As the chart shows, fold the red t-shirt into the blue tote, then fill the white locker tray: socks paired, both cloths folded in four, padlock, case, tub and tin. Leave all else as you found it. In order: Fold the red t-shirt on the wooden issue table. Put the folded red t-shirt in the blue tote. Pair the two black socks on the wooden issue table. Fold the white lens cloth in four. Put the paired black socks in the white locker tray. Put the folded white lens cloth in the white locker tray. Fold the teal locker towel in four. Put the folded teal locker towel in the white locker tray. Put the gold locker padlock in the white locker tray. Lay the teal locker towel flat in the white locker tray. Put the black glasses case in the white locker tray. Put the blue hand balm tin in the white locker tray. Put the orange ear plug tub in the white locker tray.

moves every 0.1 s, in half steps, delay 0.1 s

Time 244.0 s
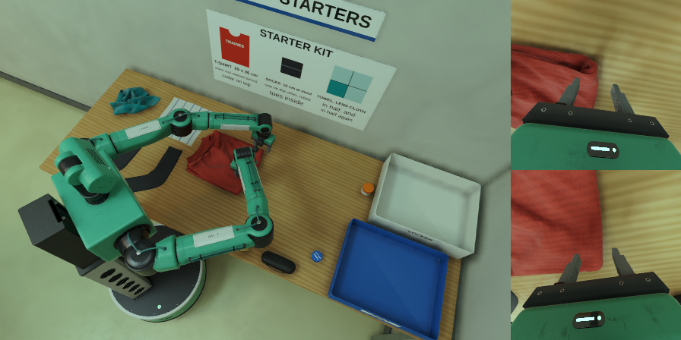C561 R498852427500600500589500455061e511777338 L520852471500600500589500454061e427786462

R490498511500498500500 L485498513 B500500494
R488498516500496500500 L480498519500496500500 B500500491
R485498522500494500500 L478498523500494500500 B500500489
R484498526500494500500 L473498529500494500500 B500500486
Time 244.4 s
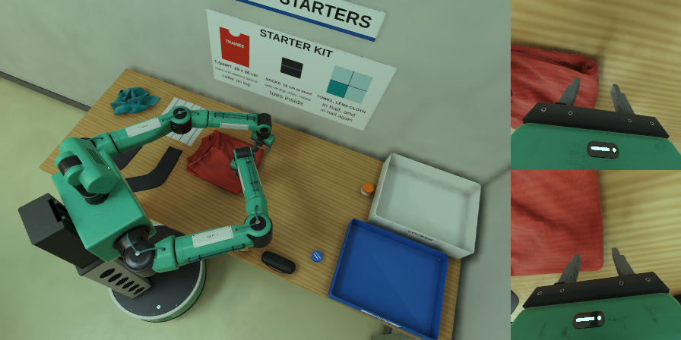C561 R497852428500600500589500455061e511778338 L520852472500600500589500454061e427786466

R480498528500494500500 L469498534500494500500 B500500484
R479498532501494498500e488498536 L465498537500494500500e474496537 B500500482
R477498536501492498500 L464496540500492500500e476494537 B500500481
R476498537500492500500 L462496544500492500500e473496538 B500500479
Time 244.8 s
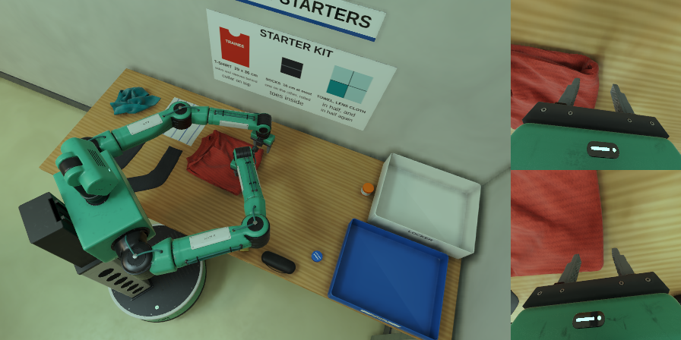C561 R497852428500600500589500454061e508778338 L520852472500600500589500454061e426785471

R473498538500492500500 L458498547500490500500 B500500478
R472498540500492500500 L458498549500490500500 B500500477
R472498542500490500500 L458498549500490500500 B500500476
R471498544500490500500 L458496549500492500500 B500500476
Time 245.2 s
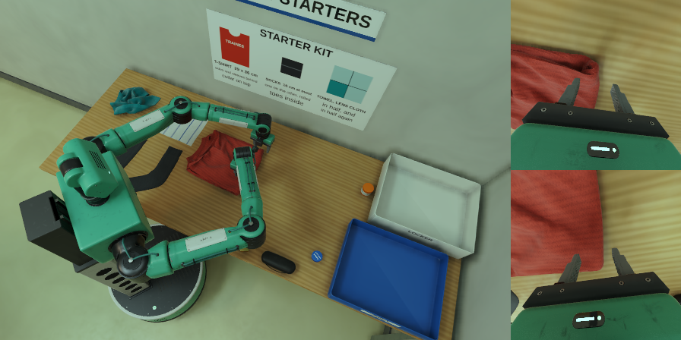C561 R497852428500600500589500454061e505778338 L520852472500600500589500455061e427784478

R472498542500490500500 L457498550500492500500 B500500476
R472498542500490500500 L457498550499490502500e465498537 B500500476
R474498541503490499500 L458498549499490502500e466498535 B500500476
R474498541503490499500 L460496548500490500500e466496535 B500500476
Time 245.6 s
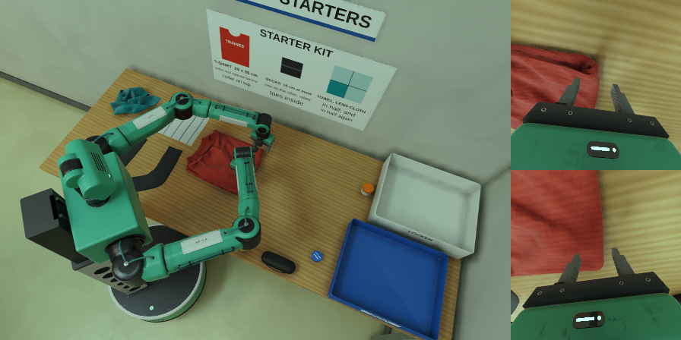C561 R497852428500600499589500455061e501779337 L520852472500600500589500454061e427784484

R475498539500492500500 L461498546500492500500e467496533 B500500477
R474498537500492500500 L463498542500492500500e470498530 B500500479
R476500533500492500500 L466498539500492500500 B500500481
R479498530500494500500 L468498536500492500500 B500500482
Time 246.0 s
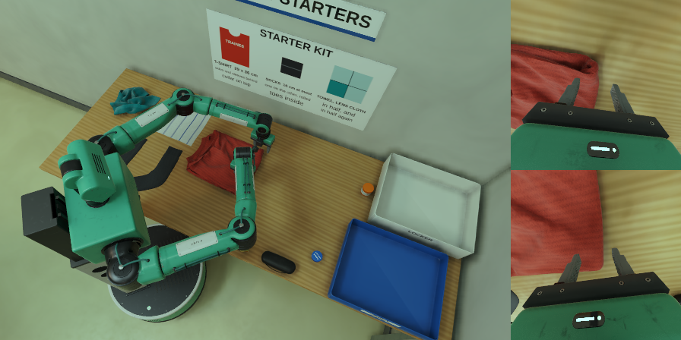C561 R497852427500600500589500455061e496780337 L520852471500600500589500454061e428782488

R484496526500494500500 L472496531500494500500 B500500484
R485498522 L477498527500496500500 B500500486
R487498518503496499500e492498523 L481498522500496500500 B500500489
R490498513503496499500 L484498515500496500500 B500500491
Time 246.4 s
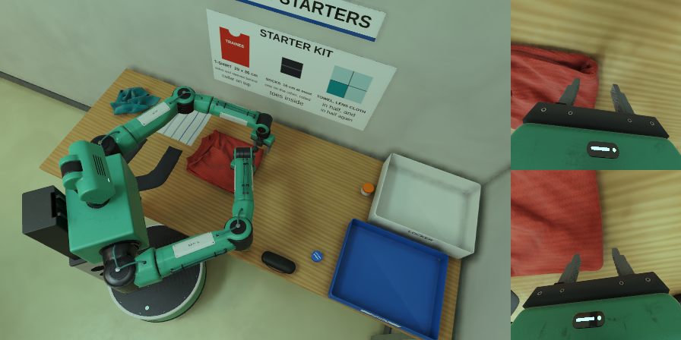C561 R497852427500600500589500454061e493781336 L520852471500600500589499454061e429782491

R494498508 L488498512 B500500494
R494500504500498500500 L492498503 B500500496
L496498500
hold
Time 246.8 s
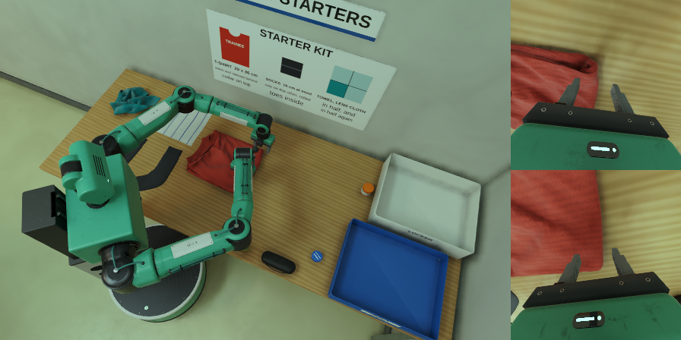C561 R498852427500600500589500454061e492780336 L520852471500600500589499454061e429782491

hold
R496504498 L496502500500498500500
R496510498500502500503 L492510503500496500503
R494518499500504500500 L488518508500494500500
R494522499500506500500 L486524511502492501500
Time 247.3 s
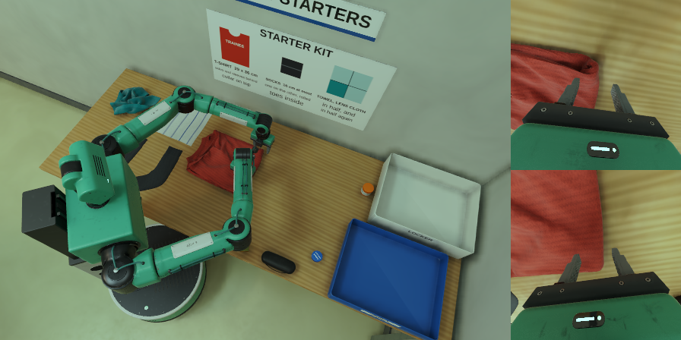C561 R497853427500600500589500454064e492781336 L520853471500600500589500455064e429782492

R492522498500506500500 L489520510502492501500
R495516497 L491514505500494500500
R496506498 L496506500
hold
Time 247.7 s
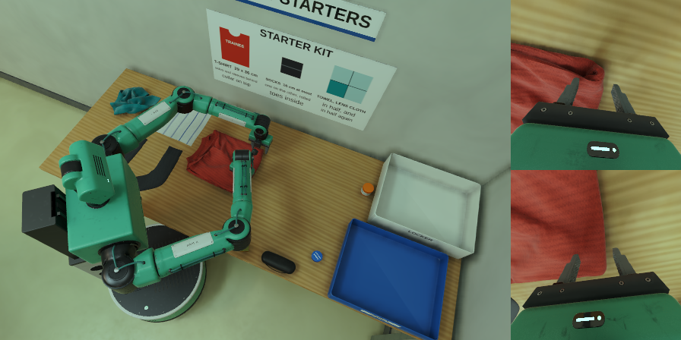C561 R496858428500600500587500451064e492784337 L518858474500600500591500459064e427785493

hold
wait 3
R501498494 L500496496
L503496495
hold
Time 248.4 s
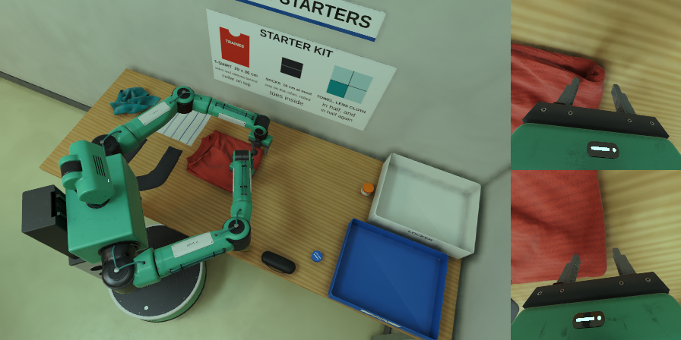C561 R496858427500600500587500451064e492784337 L518858474500600500592500460064e427785493

L500498496
R497498496
hold
R500500496 L499500497502500501500
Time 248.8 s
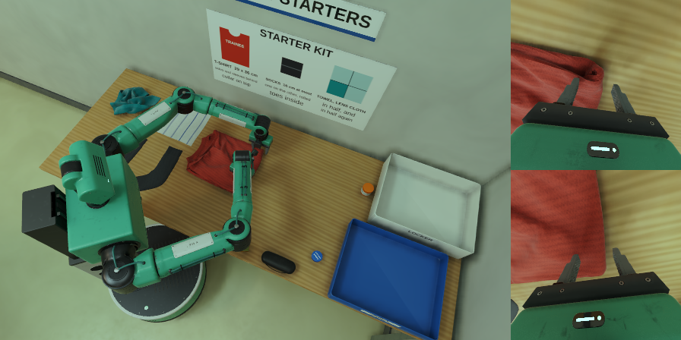C561 R496858427500600500587500451064e492784337 L518858473500600500592500460064e428785493

R502506496501500503500 L499506497503500504500
R500516496504500506500 L499514497504500506500
R501528494506500507500 L499526497506500511500
R501534494505500509503 L500532500505500513503
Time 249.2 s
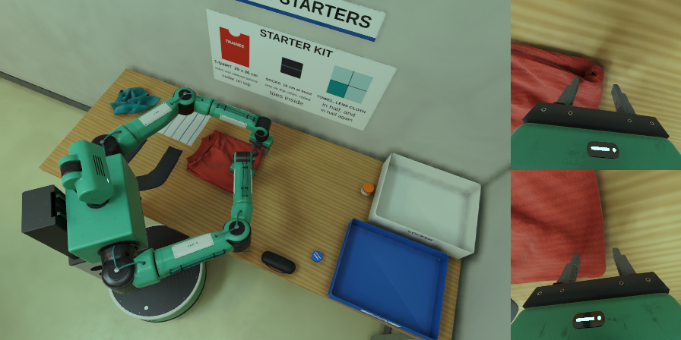C561 R497860427498600501587502451064e492785336 L518860473498600501591503460064e429786491

R501534494505500509500 L499532497506500511500
R500528496 L498528499504500506500
R499522497e496514503 L496522498
R498518499502500501500e497508507 L498516499
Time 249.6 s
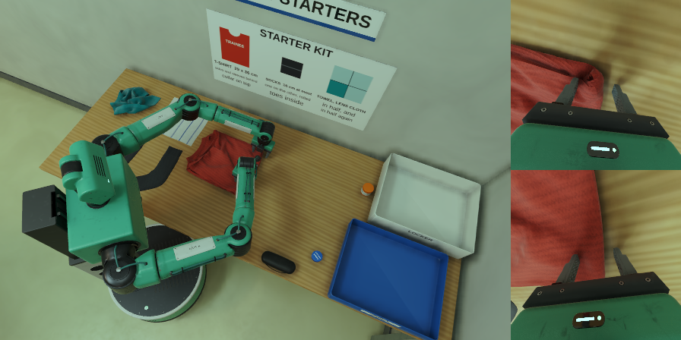C561 R497867426492600504587509451067e492791334 L518867473490599504591511460067e434789486

R498514499e497510507 L499512497
R499510497 L499510497
hold
hold
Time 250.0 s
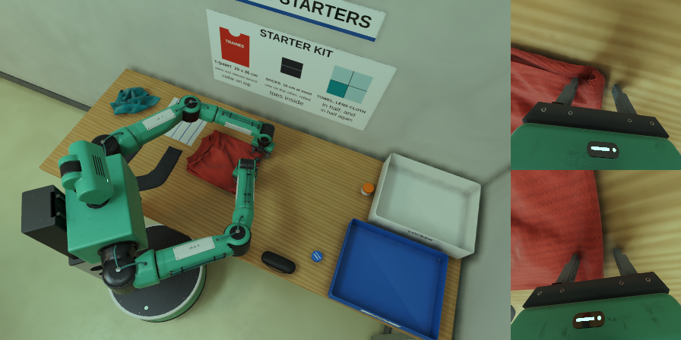C561 R497870426492600505587510451067e492792334 L518869473490599505591512460067e434791485

L498504499500498500500
hold
hold
R499504497499500497489 L498504499500500500489
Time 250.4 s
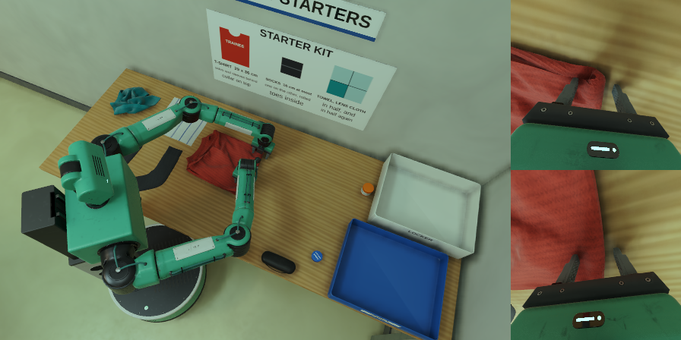C561 R497870426491599505587510451067e492792334 L518869473489599505591512460067e435791485

R496504500500500500500 L494504499
R493504501500500500487 L490504502501500503490
R490504502501500503500 L488504503503500504500
R490504502501500503490 L488504503503500504490
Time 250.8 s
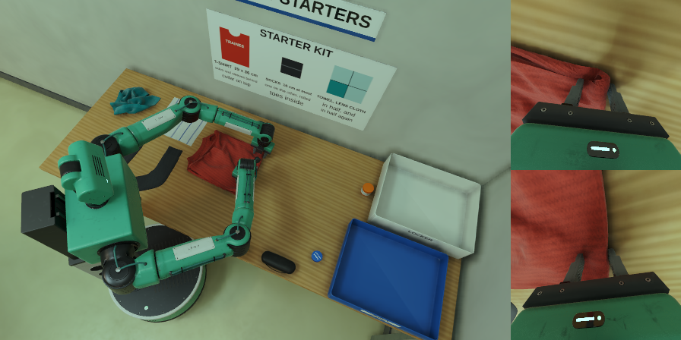C561 R496870427490599506587511451046e492793334 L517869474488599505591513460046e435791485

R489504504501500503500 L487504505502500505500
R490504502501500503490 L488504503504500506490
R488504503504500506490 L488504503505500509500
R490504502504500506490 L488504503505500509490
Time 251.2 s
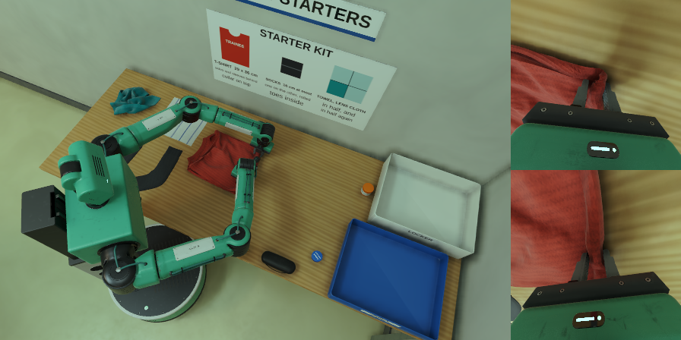C561 R494869428488599507586514451027e491794335 L515869475484598507590518460027e435790485

R489504504505500509500 L487504505506500511490e518500480
R488506501507500510492 L487506505507500514492
R488506501508500512500 L488504503506500511500
R490504502508500515494 L488504501504500506493
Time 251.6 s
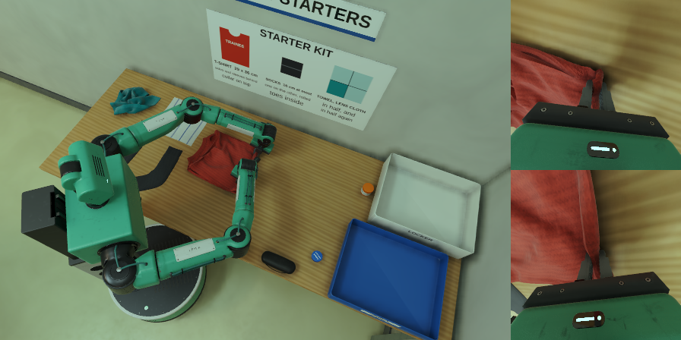C561 R492869429482598511585521452013e492796333 L514869476476596511588527461013e438790482

R489504504506500511494 L488504503501500503493
R488504503504500506495 L490504502499500502495
R491502500501500503495 L490502502500500500495
hold
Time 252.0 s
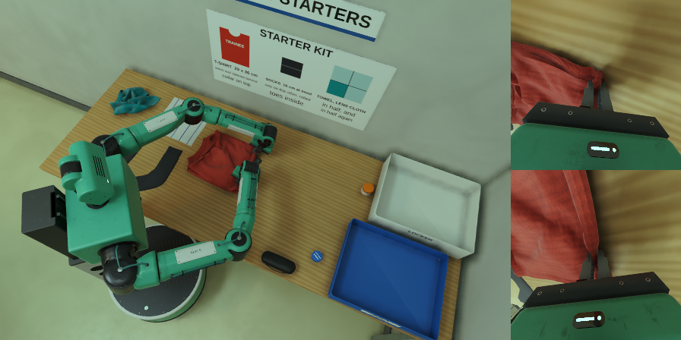C561 R491869430474595515583530453008e492799331 L512869476472595512587530462008e438790481

R496504498 L496504500
hold
hold
R496498500497498496500 L496498500499500497500
R494492499496498494500 L496492500498500495500
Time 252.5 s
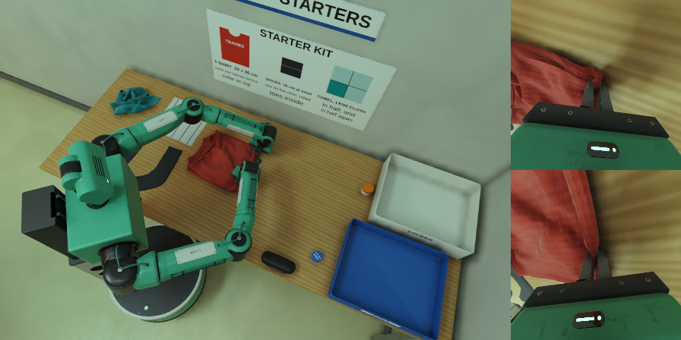C561 R491869430474595515583530453008e491799331 L512869476473595512587530462008e437790482

R491484500495498491500 L493484501495502491500
R490476502492498489500 L490476502494502489500
R490468502491496487500 L490468502493502486500
R490466502491496487500 L490468502493502486500
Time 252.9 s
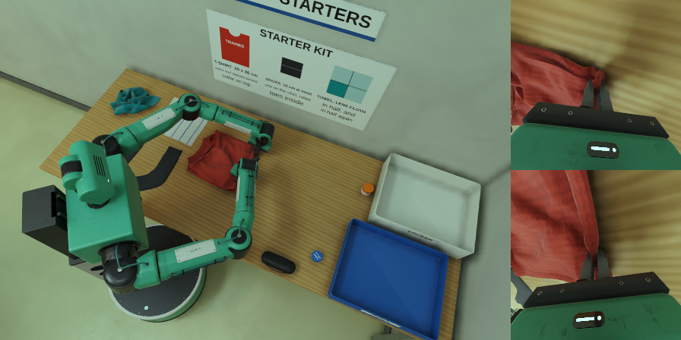C561 R490867430479597511585524453008e492796333 L511866477478597510589524461008e433788487

R488464501492496488500e497462521 L488464501493502486500
R487460500492496488500 L488460501493502486500
R484454501493498486500 L485454504493502486500e466474530
R480450504493498486500 L482450505495502487500e466476530
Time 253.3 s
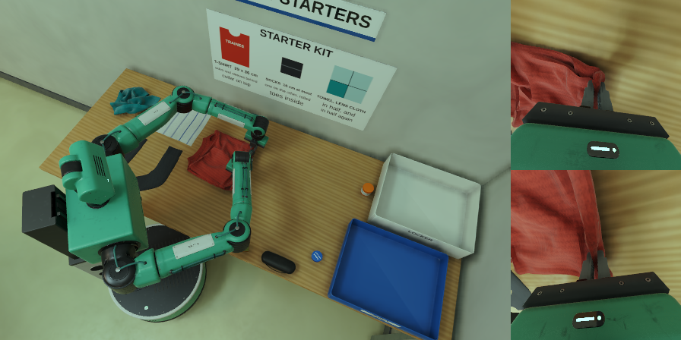C561 R488859431488599505588513454008e491787337 L509859478488599505590513459008e426784495

R480448504495496487500 L482446505495502487500e464478530
R480450504495496487500 L480450504494500489500
R485446504495498487500 L484444506492500488500
R482452505494498489500e489460519 L482450505494502489500
